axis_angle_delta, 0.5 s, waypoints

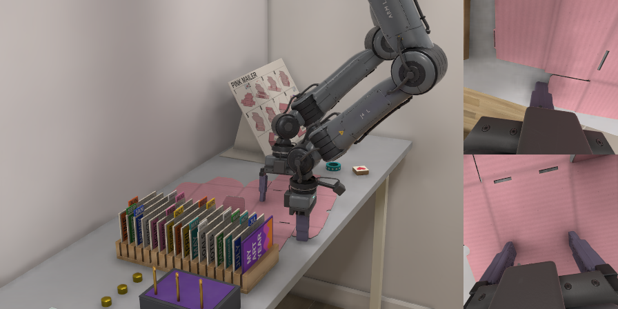R 241 14 798, 0 25 -97, 100 0 0, 94. L 134 207 793, 0 4 -100, 0 -100 -4, 0. Base. Camera -181 1647 1552, 31 -89 -34, -95 -32 -3

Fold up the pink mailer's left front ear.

right position: -0.5 0.0 -1.0; rotation: 0.68 -0.40 0.61 0.3; gripper: 9.4
left position: 0.0 -1.3 2.5; rotation: -1.00 0.03 0.04 8.1
base: 0.0 0.0 0.0
